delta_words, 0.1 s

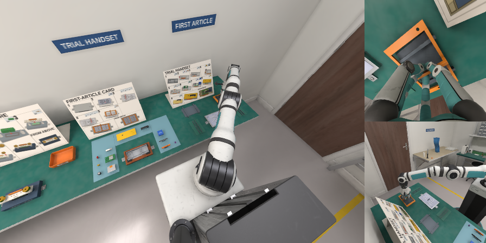R 373 777 823, 0 100 0, 90 0 43, 17, tips 0 -10 146, 10 -3 150, 10 17 147, -10 16 147, -11 -4 148. Base. Camera 817, 0 82 57, 100 0 0

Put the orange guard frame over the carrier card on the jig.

R up 3 near 1 close 15t500503498i493505496m498494498r503494497l505503497
